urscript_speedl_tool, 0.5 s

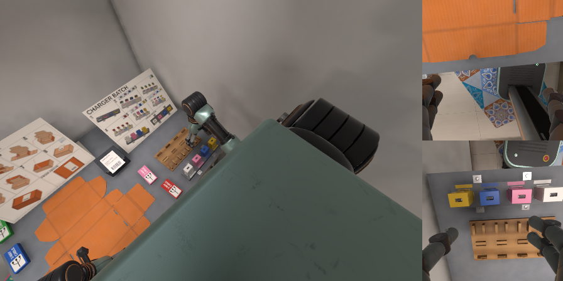R -61 644 391, 0 100 0, -61 0 -79, 90, tips 0 -54 145, 12 54 146, -12 53 146. L -332 676 -110, 0 100 0, 72 0 69, 126, tips 0 75 145, 12 -74 147, -12 -74 147. Base. Camera 817, 0 86 50, 100 0 0

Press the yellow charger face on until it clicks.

halt
